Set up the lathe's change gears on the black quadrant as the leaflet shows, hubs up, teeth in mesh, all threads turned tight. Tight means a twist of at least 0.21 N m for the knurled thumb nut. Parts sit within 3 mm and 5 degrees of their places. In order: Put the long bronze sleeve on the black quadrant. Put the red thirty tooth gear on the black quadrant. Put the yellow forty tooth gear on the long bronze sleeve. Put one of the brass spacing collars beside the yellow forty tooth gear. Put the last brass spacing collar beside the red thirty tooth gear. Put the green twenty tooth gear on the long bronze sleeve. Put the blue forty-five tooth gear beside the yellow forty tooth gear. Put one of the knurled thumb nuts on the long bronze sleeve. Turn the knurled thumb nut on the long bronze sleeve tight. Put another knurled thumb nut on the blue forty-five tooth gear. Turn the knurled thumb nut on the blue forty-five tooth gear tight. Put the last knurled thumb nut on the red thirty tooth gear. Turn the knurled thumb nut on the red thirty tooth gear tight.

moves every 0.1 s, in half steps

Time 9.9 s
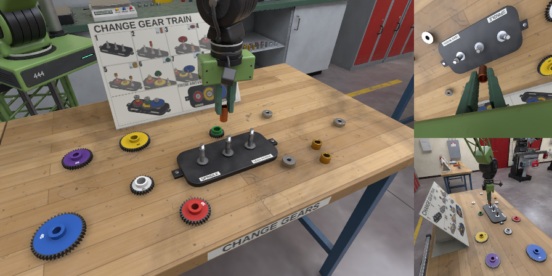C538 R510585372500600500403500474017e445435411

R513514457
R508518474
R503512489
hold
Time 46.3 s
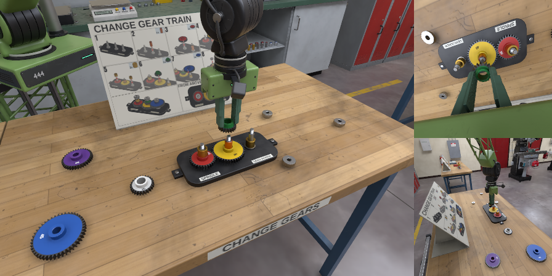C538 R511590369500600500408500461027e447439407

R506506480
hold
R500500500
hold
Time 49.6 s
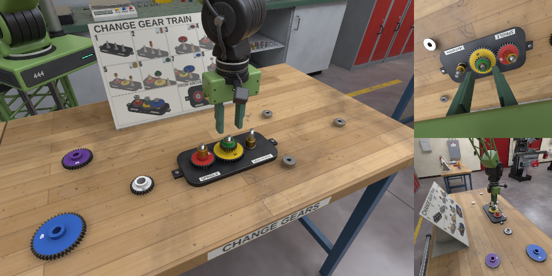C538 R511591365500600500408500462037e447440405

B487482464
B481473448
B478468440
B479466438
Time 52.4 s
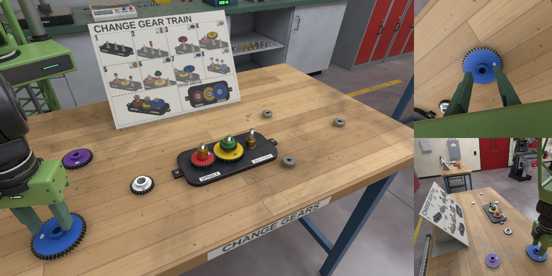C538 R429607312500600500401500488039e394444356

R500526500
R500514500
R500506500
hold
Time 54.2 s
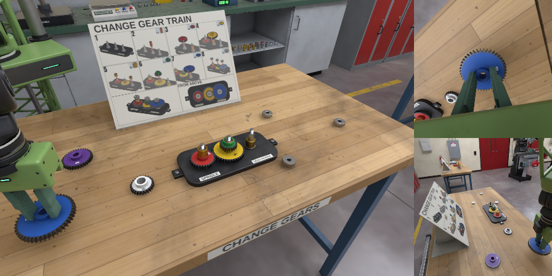C538 R429595312500600500401500488027e390437361

R500438500
R500460500
R500478500
hold
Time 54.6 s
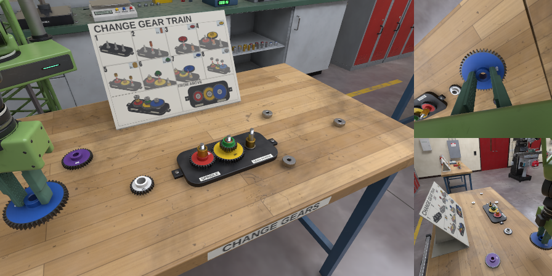C538 R429588312500600500401500488027e387431365

hold
hold
B501503505
B504511517
B509522534
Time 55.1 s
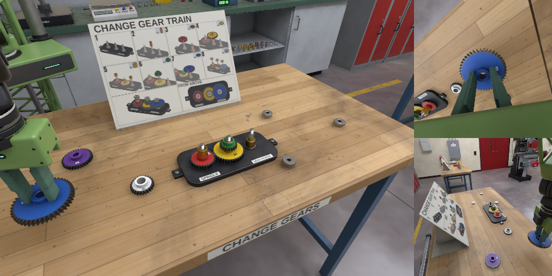C538 R434588315500600500401501486027e390431367

R504498502 B513532550
B516539561
B519541565
B521538563
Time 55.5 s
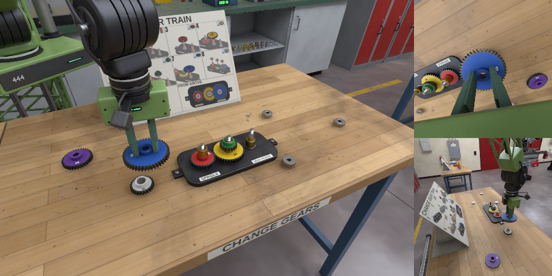C538 R474588347500600500405500470027e422431391

B519532555
B515523541
B509512524
hold
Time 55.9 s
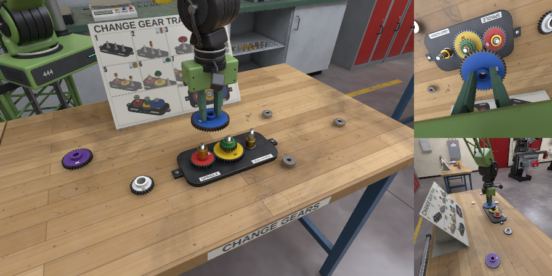C538 R501588373500600500409500458027e444431411

hold
hold
hold
hold
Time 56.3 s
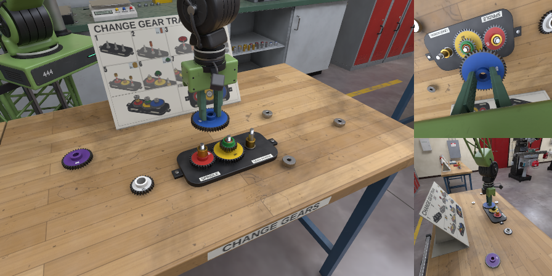C538 R501588373500600500409500458027e444431411

hold
hold
R518494498
R538494498500498500500
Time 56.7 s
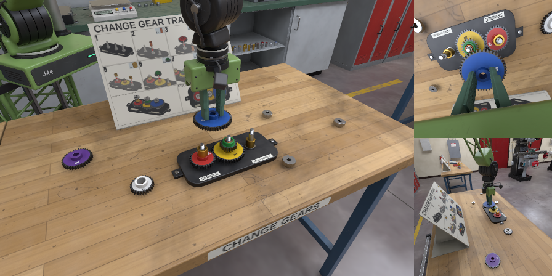C538 R504587373500600500409500458027e444431411

R564498498500496500500
R579502498500496500500
R585504497500496500500
R580508496499496498500
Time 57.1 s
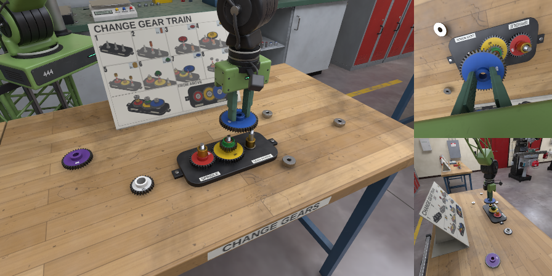C538 R520588373499600500411500455027e452438412

R559512497499496498500
R535516500
R514508501
hold
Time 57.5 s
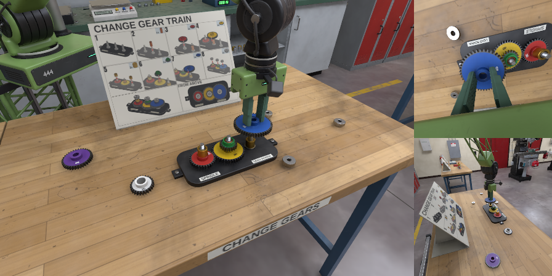C538 R527591373500600500411500454027e458444412

hold
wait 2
R500498500
R499498498
hold
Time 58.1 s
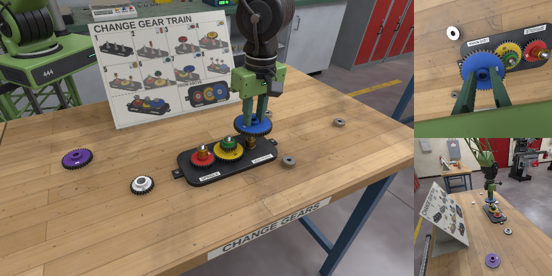C538 R527591372500600500411500454027e458444412

hold
hold
R498508501
R498516501
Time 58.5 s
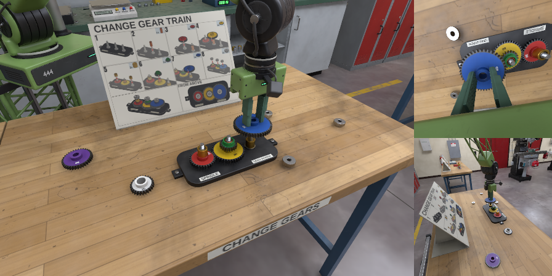C538 R526592372500600500411500454027e458444412

R500520500
R500518500500498500500
R500516500
R500516500
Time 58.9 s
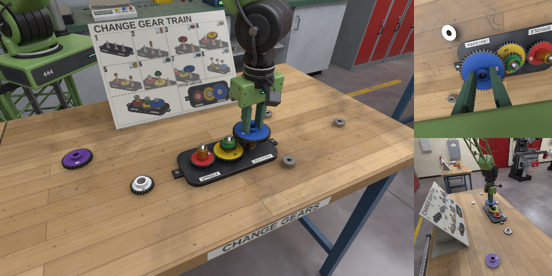C538 R526597372500600500412500453027e460447411

R500516500
R500516500
R498514501
R498510501
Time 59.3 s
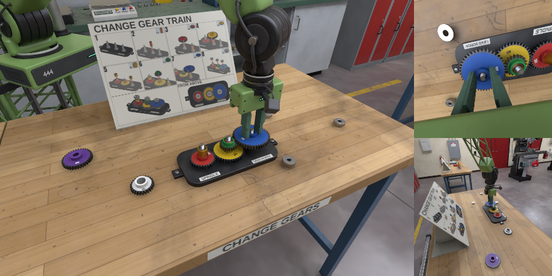C538 R526601372500600500412500453027e461449410

R500504500
hold
hold
R500502500500500500510
hold
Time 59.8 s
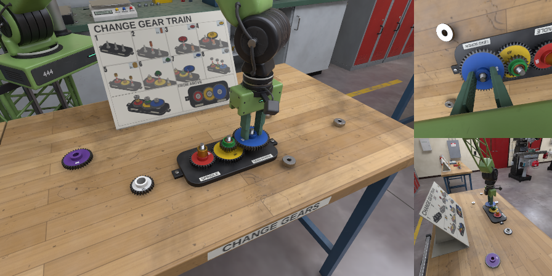C538 R526602372500600500412500453033e462450410

hold
hold
R500490500
R500470500
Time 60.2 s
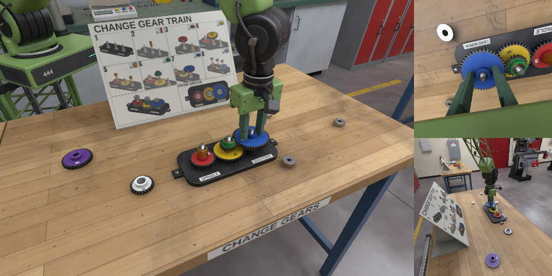C538 R526600372500600500412500453037e461449410

R509448504500492500500
R528436511500474500500
R554452523500454500500
R577484533500438500500
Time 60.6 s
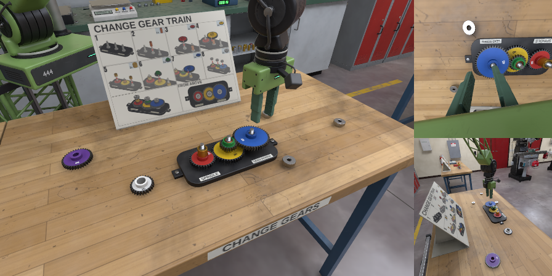C538 R534589376500600500426500433037e460445414

R594514538500430500508
R600522540500428500500
R599520542500428500512
R600520540500428500500
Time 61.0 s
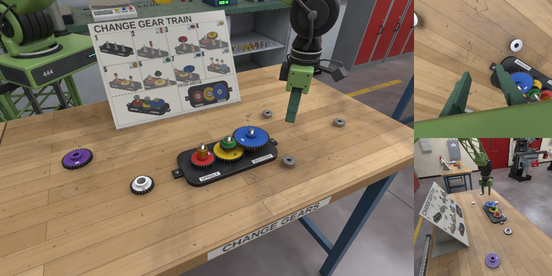C538 R556593385499600500471500404052e472456420

R600520540500428500500
R598520541499428498500
R598520541499428498500
R598520541500428500500
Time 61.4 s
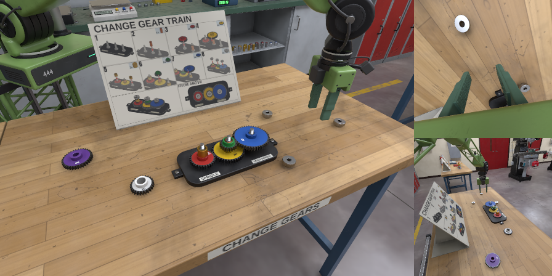C538 R577597393499600500524500403052e483470426

R596522537502428499500
R591526538501426497500
R574526529499434498500
R550526521499446498500
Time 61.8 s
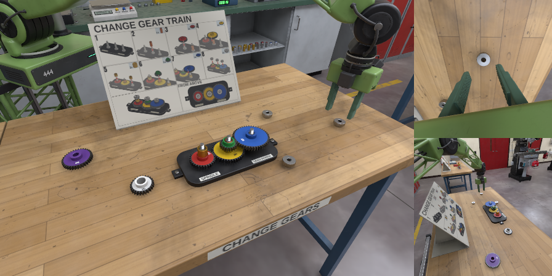C538 R594603400499600500568500427052e494488431

R525520510500464500500
R509508504500484500500
hold
R500498500501500497500
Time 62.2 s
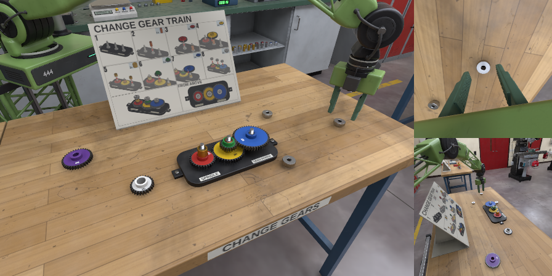C538 R596604401499600500577500436052e496493432

hold
hold
R502514499500500500492
R502526499500500500489
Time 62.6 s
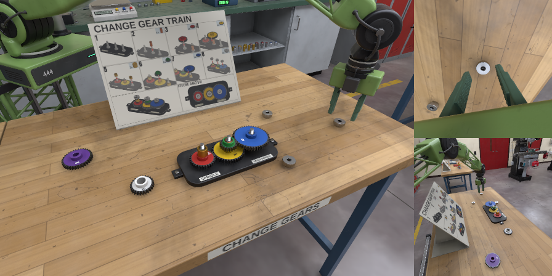C538 R597606401500600500577500436046e496493432

R502534499
R499530498
R499524498
R500518500
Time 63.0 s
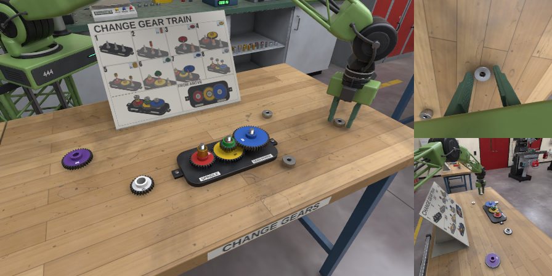C538 R597612401500600500577500436041e497497431

R501508502
hold
R500500500500500500460
R500500500500500500460
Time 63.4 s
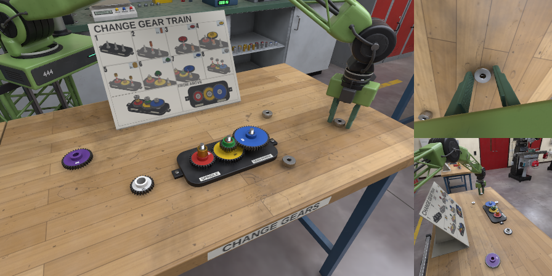C538 R597613401500600500577500436036e497498431

R500500500500500500460
hold
hold
hold
R500486500
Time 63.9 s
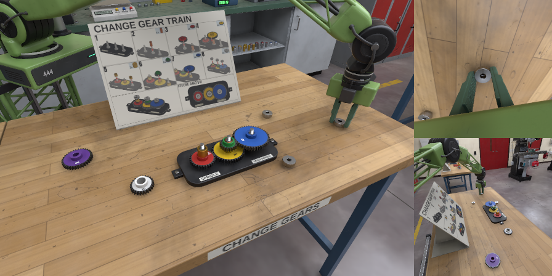C538 R597613401500600500577500436030e497498431

R496468498
R484444493500492500500
R468436487500482500500
R443446476500472500500
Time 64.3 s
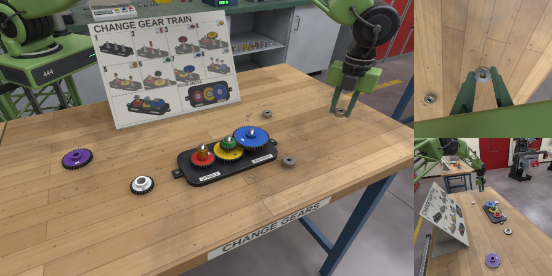C538 R592601399501600500582500443030e494489431

R421466467501466502500
R408478461501462502500
R405480460498462501500
R406482462498462501500
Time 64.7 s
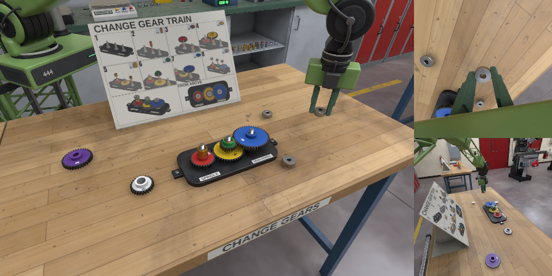C538 R575597392501600500593499464030e484471426

R406484462501464502500
R408484461501464502500
R406482462500464500500
R406484462498462501500
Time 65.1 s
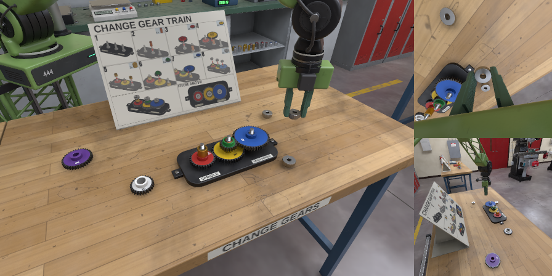C538 R555594384501600500600499491030e473457420

R407484459499462503500
R408484461501464502500
R406484462501464502500
R406484462500464500500
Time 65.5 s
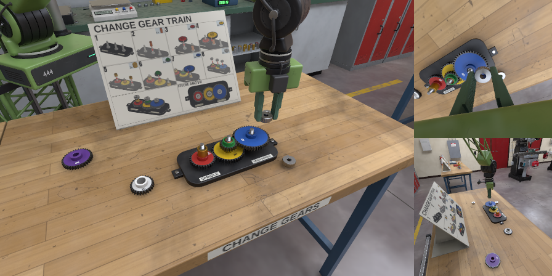C538 R532590374500600500597500522030e461447414

R408488461500464500500
R411494463500462500500
R421504467499464503500
R445516475499470503500
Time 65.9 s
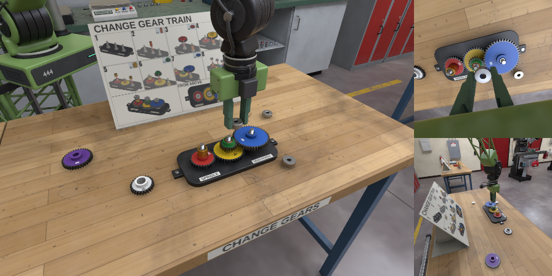C538 R514590366500600500588500547030e451439408

R471524487500476500500
R488518496500486500500
hold
hold
hold
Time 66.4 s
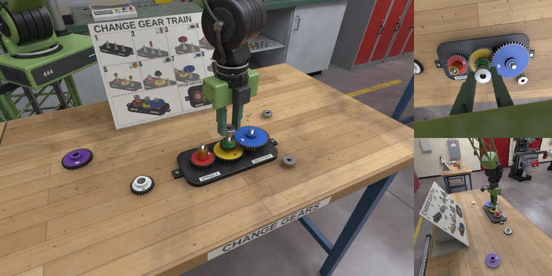C538 R512593365500600500584500555030e450440406

R502506499500486500500
R503512501500474500500
R503516501500472500500
R500512500500476500500
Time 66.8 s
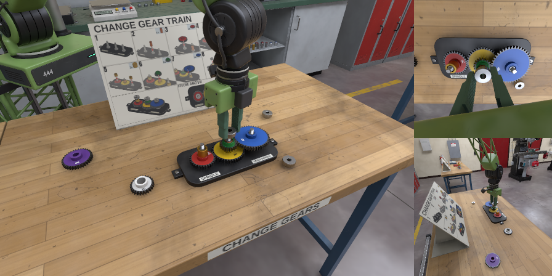C538 R512595365500600500575500567030e452442405

R500508500
R500508500500496500500
hold
hold
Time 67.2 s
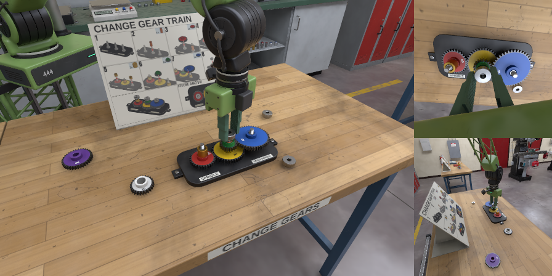C538 R512596365500600500571500571030e452442405

R502504499500534500500
R502504499500566500500
R502504499500580500500
R502504499500582500500
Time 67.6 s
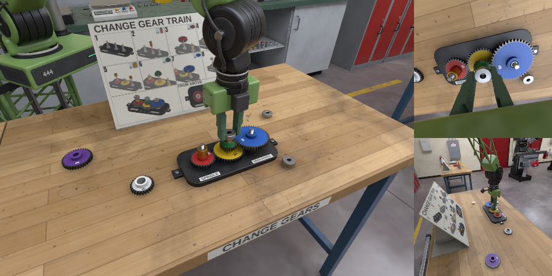C538 R512596365500600500592500540030e452442405

R502502499500584500500
R502502499500582500500
R502502499500582500500
R502502499500582500500
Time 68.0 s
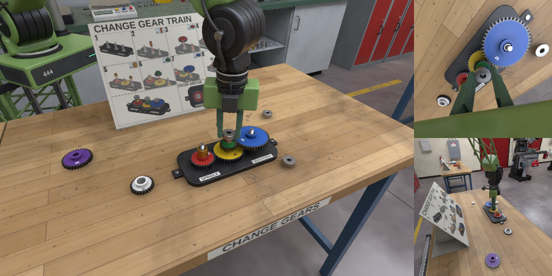C538 R512596365500600500599500488030e452442405

R502502499500582500500
R502502499500584500500
R502502499500584500500
R502502499500584500500
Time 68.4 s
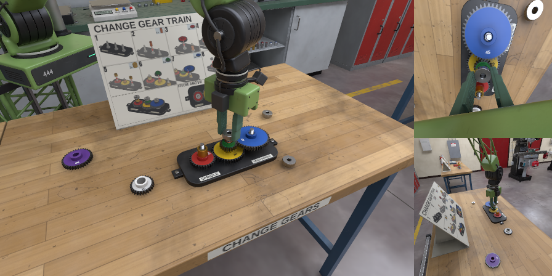C538 R512596365500600500569500428030e452442405

R503502501500586500500
R503502501500586500500
R502502499500586500500
R502502499500584500500
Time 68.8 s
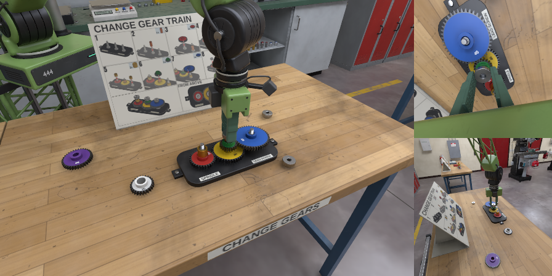C538 R512596366500600500514500401030e452442405

R502502499500584500500
R502502499500584500500
R502502499500582500500
R502502499500582500500
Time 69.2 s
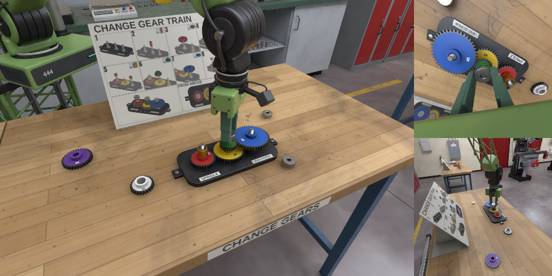C538 R512596366500600500455500411030e452442405

R502502499500582500500
R502502499500582500500
R502502499499582498500
R502502499499584498500
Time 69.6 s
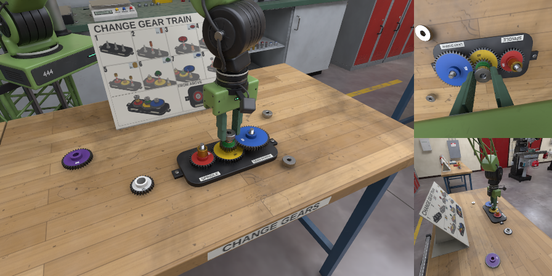C538 R512596366500600500412500452030e452442405

R502502499500584500500
R502502499500582500500
R502502499500582500500
R502502499500582500500
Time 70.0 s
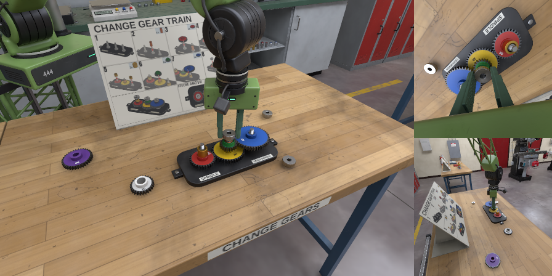C538 R512596366500600500401500511030e452442405

R502502499499582498500
R502502499499582498500
R502502499500582500500
R502502499500580500500
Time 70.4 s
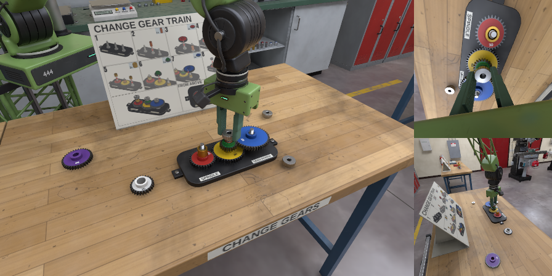C538 R512596366500600500420500560030e452442405

R502502499499580498500
R502502499499582498500
R500502500500582500500
R500500500500580500500
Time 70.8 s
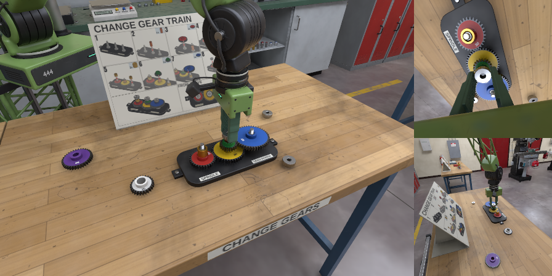C538 R512596366500600500475500597030e452442405

R500500500500580500500
R500500500500582500500
R500502500500572500510
R500500500500540500500
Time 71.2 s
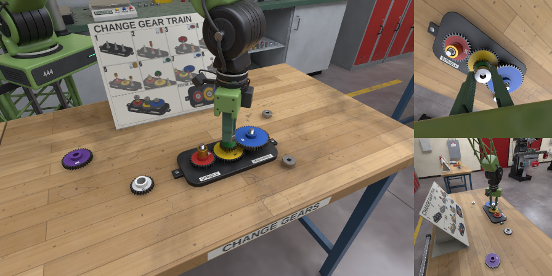C538 R512597366500600500532500595033e452442405

R500500500500512500500
hold
hold
hold
R500500500500466500500
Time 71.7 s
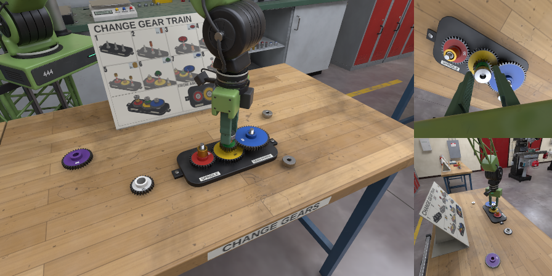C538 R512597366500600500537500593040e452442405

R500500500500434500500
R500500500500420500500
R500500500500418500500
R500500500500418500500
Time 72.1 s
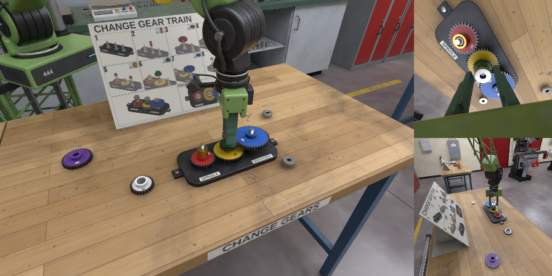C538 R512597366500600500484500599040e452442405

R500500500500420500500
R500500500500420500500
R500500500500420500500
R500500500500420500500
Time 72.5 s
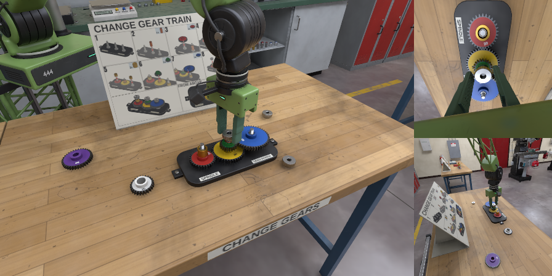C538 R512597366500600500431500572040e452442405

R500500500500420500500
R500500500500418500500
R500500500500418500500
R500500500500420500500
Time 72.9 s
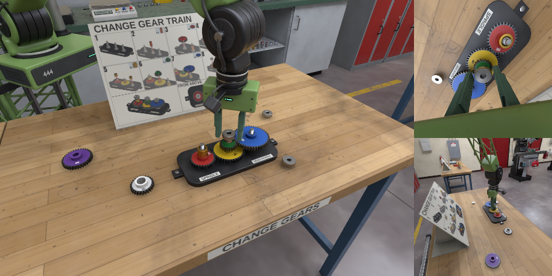C538 R512597366500600500402500520040e452442405

R500500500500420500500
R500500500500420500500
R500500500500420500500
R500500500500420500500
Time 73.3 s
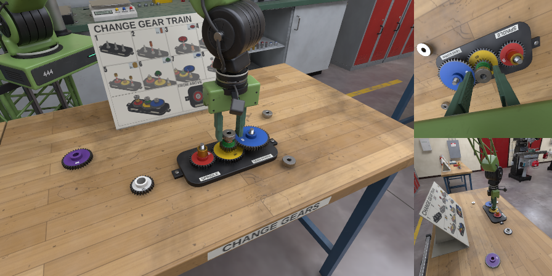C538 R512597366500600500408500461040e452442405

R500500500500418500500
R500500500500418500500
R500500500500420500500
R500500500500420500500
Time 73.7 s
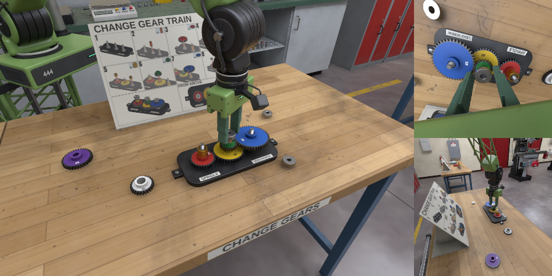C538 R512597366500600500440500420040e452442405

R500500500498420501500
R500500500498420501500
R500500500500418500500
R500500500500416500500
